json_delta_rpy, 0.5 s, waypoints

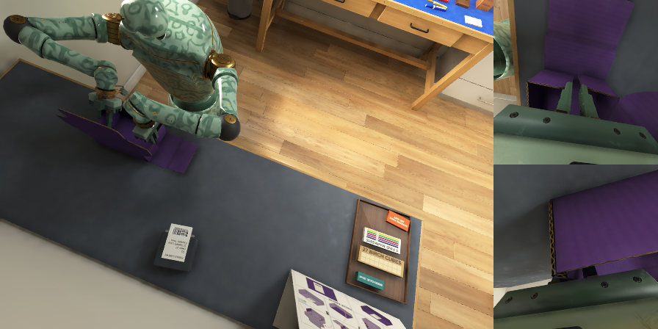R 515 -124 836, 64 5 -77, -4 100 3, 19. L 506 101 875, 2 -1 -100, 100 0 2, 15. Base. Camera 848 530 1780, -39 -5 -92, -36 93 10

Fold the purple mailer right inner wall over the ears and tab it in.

{"right": {"position": {"x": 0.5, "y": -2.1, "z": -16.6}, "rotation": {"roll": -0.5, "pitch": 1.9, "yaw": 0.2}, "grip": 0.14}, "left": {"position": {"x": 0.2, "y": 0.6, "z": -11.3}, "rotation": {"roll": 0.2, "pitch": 0.8, "yaw": -0.3}, "grip": 0.17}, "base": {"forward": -0.2, "left": 0.1, "turn_left": 0.0}}
